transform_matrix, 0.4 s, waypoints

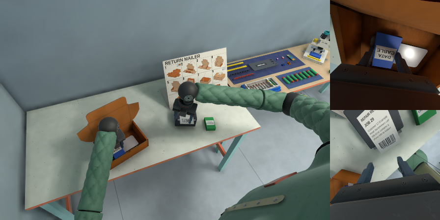R 630 -186 138, 0 0 -100, -78 -62 0, 67. L 720 169 28, 0 0 -100, 6 -100 0, 59. Base. Camera 174 268 1007, 50 -37 -78, -55 -83 4
right matrix: 0.622 -0.783 -0.001 0.630 -0.783 -0.622 -0.001 -0.186 0.000 0.001 -1.000 0.138; gripper: 0.067
left matrix: 0.998 0.064 -0.002 0.720 0.064 -0.998 0.002 0.169 -0.002 -0.002 -1.000 0.028; gripper: 0.059
base: 0.000 0.000 0.000

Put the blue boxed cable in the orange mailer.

left matrix: 0.998 0.064 -0.002 0.720 0.064 -0.998 0.003 0.169 -0.001 -0.003 -1.000 0.028; gripper: 0.074
